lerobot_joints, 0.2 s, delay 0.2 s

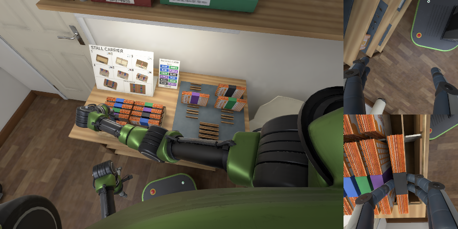R joints -51 41 45 -43 -78 -97, 539 223 118, 5 -2 -100, -90 43 -5, 20, tips 0 -19 145, 12 18 147, -12 18 146. L joints 6 -30 110 0 -110 0, 224 237 -14, 17 2 -98, -98 -10 -17, 126, tips 0 75 145, 12 -74 147, -12 -74 147. Torso joints 718. Base. Head -15 62. Camera 94 -15 904, 45 -12 -88, -26 -97 0
{"right_j1.pos": -51.2, "right_j2.pos": 40.8, "right_j3.pos": 45.1, "right_j4.pos": -42.7, "right_j5.pos": -78.0, "right_j6.pos": -96.9, "right_grip.pos": 16, "right_thumb_x.pos": 0.0, "right_thumb_y.pos": -18.8, "right_thumb_z.pos": 145.4, "right_index_x.pos": 11.5, "right_index_y.pos": 18.1, "right_index_z.pos": 146.5, "right_middle_x.pos": -11.5, "right_middle_y.pos": 18.4, "right_middle_z.pos": 146.5, "left_j1.pos": 5.8, "left_j2.pos": -30.2, "left_j3.pos": 110.0, "left_j4.pos": -0.1, "left_j5.pos": -109.7, "left_j6.pos": 0.0, "left_grip.pos": 100, "left_thumb_x.pos": 0.0, "left_thumb_y.pos": 75.2, "left_thumb_z.pos": 145.4, "left_index_x.pos": 11.5, "left_index_y.pos": -74.1, "left_index_z.pos": 146.5, "left_middle_x.pos": -11.5, "left_middle_y.pos": -74.1, "left_middle_z.pos": 146.5, "t1.pos": 717.7, "forward.pos": 0.0, "left.pos": 0.0, "turn_left.pos": 0.0, "pan.pos": -15.1, "tilt.pos": 62.2}

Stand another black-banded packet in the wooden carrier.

{"right_j1.pos": -51.3, "right_j2.pos": 40.8, "right_j3.pos": 45.2, "right_j4.pos": -42.7, "right_j5.pos": -78.0, "right_j6.pos": -96.9, "right_grip.pos": 16, "right_thumb_x.pos": 0.0, "right_thumb_y.pos": -20.0, "right_thumb_z.pos": 145.6, "right_index_x.pos": 11.5, "right_index_y.pos": 20.1, "right_index_z.pos": 146.6, "right_middle_x.pos": -11.5, "right_middle_y.pos": 20.4, "right_middle_z.pos": 146.5, "left_j1.pos": 5.8, "left_j2.pos": -30.2, "left_j3.pos": 110.0, "left_j4.pos": -0.1, "left_j5.pos": -109.7, "left_j6.pos": -0.1, "left_grip.pos": 100, "left_thumb_x.pos": 0.0, "left_thumb_y.pos": 75.2, "left_thumb_z.pos": 145.4, "left_index_x.pos": 11.5, "left_index_y.pos": -74.1, "left_index_z.pos": 146.5, "left_middle_x.pos": -11.5, "left_middle_y.pos": -74.1, "left_middle_z.pos": 146.5, "t1.pos": 717.7, "forward.pos": 0.0, "left.pos": -0.1, "turn_left.pos": 0.0, "pan.pos": -15.1, "tilt.pos": 62.2}
